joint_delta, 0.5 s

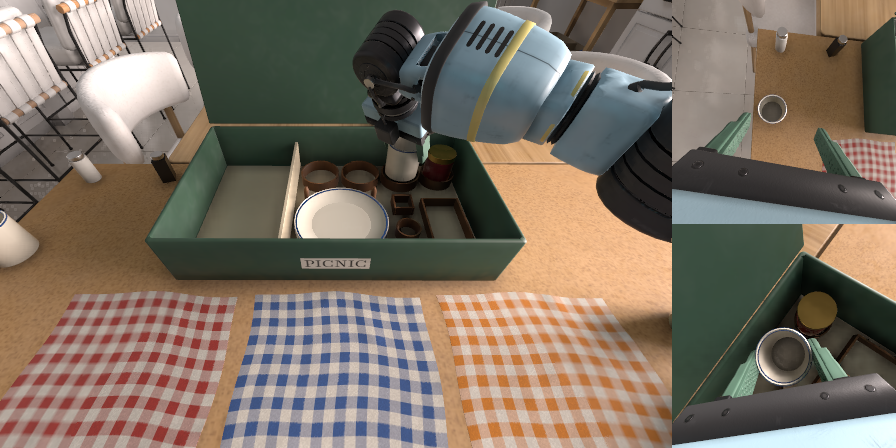R joints 131 12 -91 63 -115 94 93, 711 -134 87, 36 -32 -88, -67 -74 -1, 65. L joints 150 91 -88 103 -85 86 3, 486 533 183, 46 -10 -88, -18 -98 2, 88. Torso joints 244. Base. Head 0 48. Camera 241 0 391, 67 0 -74, 0 -100 0

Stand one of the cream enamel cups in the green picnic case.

R493500497501496495504490 B500500500
